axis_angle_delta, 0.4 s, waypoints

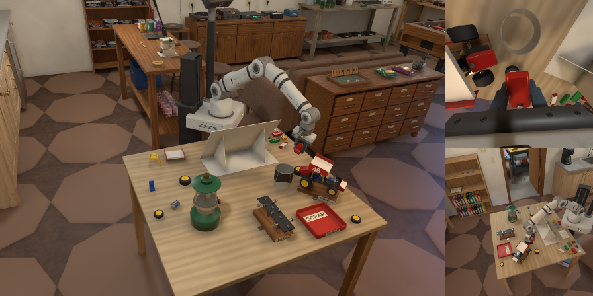R 598 -320 194, -11 18 -98, -95 28 16, 35. Base. Camera 664 -1895 1148, -25 81 -54, 95 32 5

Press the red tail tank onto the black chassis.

position: -1.3 -8.0 0.2; rotation: -0.15 -0.11 -0.98 27.1; gripper: 0.0
